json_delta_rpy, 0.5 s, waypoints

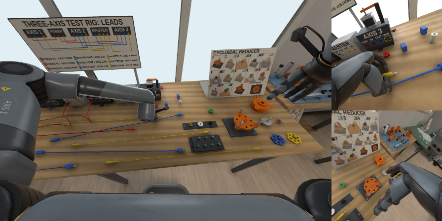R 419 -402 285, -1 25 -97, 41 -88 -23, 96, tips 17 -13 122, 29 106 123, 6 107 125, -18 107 121. L 523 65 -2, 5 -24 -97, -92 -40 5, 7, tips 17 -30 107, 25 -62 108, 6 -44 75, -13 -40 67. Base. Camera 125 0 558, 62 0 -78, 1 -100 0

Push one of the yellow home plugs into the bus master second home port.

{"right": {"position": {"x": 0.8, "y": 0.6, "z": -0.3}, "rotation": {"roll": -0.2, "pitch": 0.1, "yaw": 0.1}}, "left": {"position": {"x": 0.1, "y": 2.9, "z": -1.1}, "rotation": {"roll": 0.0, "pitch": 0.5, "yaw": 0.1}, "grip": 0.00, "thumb": {"thumb_x": 0.2, "thumb_y": -5.2, "thumb_z": 0.5}, "index": {"index_x": -0.3, "index_y": 8.4, "index_z": 0.8}, "middle": {"middle_x": 0.0, "middle_y": 0.0, "middle_z": 1.0}, "ring": {"ring_x": 0.0, "ring_y": 0.2, "ring_z": 0.5}}, "base": {"forward": 0.0, "left": 0.0, "turn_left": -0.1}}
